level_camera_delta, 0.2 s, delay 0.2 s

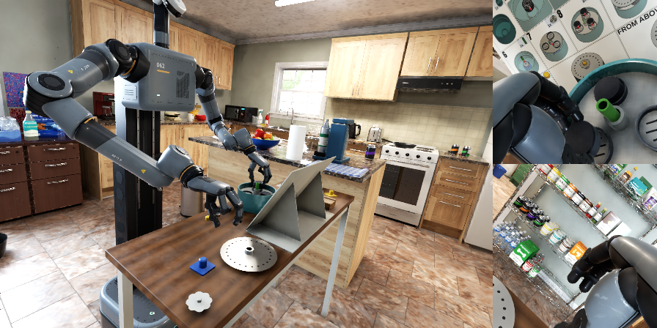R -24 303 589, 35 91 -24, 82 -42 -39, 49, tips 17 14 124, 26 79 125, 6 79 125, -13 40 67. L 89 345 1088, 1 100 -1, -94 1 35, 36, tips 17 -20 123, 26 -73 125, 6 -72 125, -14 -42 56. Camera 451, 2 24 97, 100 -9 0

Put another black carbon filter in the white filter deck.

R500500500500500500501t500499500i500501500r500500500 L499507499500500500485t501485497i499508499m500508498r500500500
